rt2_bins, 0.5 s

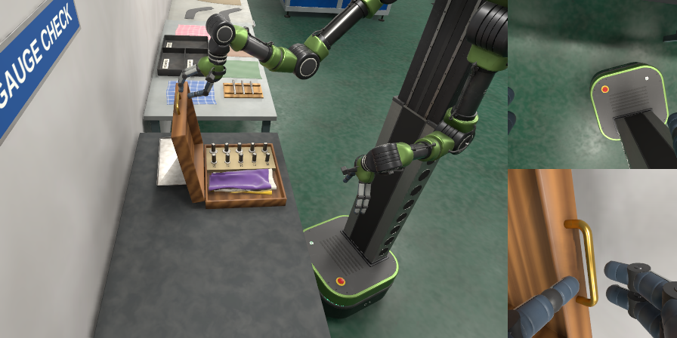R 780 -283 406, 67 -24 -70, 65 -25 71, 22, tips 0 -20 146, 12 19 146, -12 19 147. L 352 169 161, 8 -3 -100, -35 -94 0, 126, tips 0 75 145, 12 -74 147, -12 -74 146. Base. Camera 1111 747 1015, -39 -64 -66, -88 46 7

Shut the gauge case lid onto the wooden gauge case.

0 136 124 119 129 131 128 212 128 128 128 128 128 128 128 128 128 128 128 128 128 128 128 0 128 128 128 128 128 128 128 128 128 128 128 128
